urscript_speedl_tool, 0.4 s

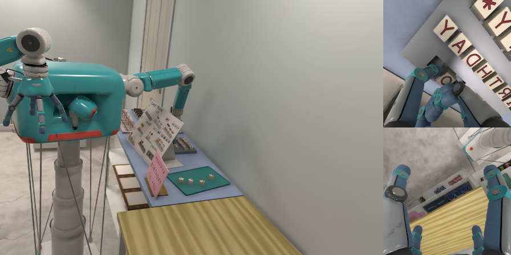R -388 317 763, 0 100 0, 81 0 58, 126, tips 0 -73 123, 72 0 123, 0 72 123, -72 0 123. L -18 727 1735, -2 100 7, 91 -1 41, 0, tips 0 -24 80, 15 0 125, 0 5 97, -13 0 124. Base. Camera 759, 5 34 94, 99 -15 0

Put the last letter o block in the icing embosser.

speedl(in_tool([0.000, 0.000, 0.000, 0.00, 0.00, 0.00]), a=5) # right
rq_move(0) # right
set_thumb([0.000, 0.000, 0.000]) # right
set_index([0.000, 0.000, 0.000]) # right
set_middle([0.000, 0.000, 0.000]) # right
set_ring([0.000, 0.000, 0.000]) # right
speedl(in_tool([0.000, 0.000, 0.000, 0.00, 0.00, 0.00]), a=5) # left
rq_move(255) # left
set_thumb([0.000, 0.000, 0.000]) # left
set_index([-0.024, 0.000, -0.014]) # left
set_middle([0.000, 0.000, 0.000]) # left
set_ring([0.006, 0.000, -0.002]) # left
set_base([0.000, 0.000, 0.000])
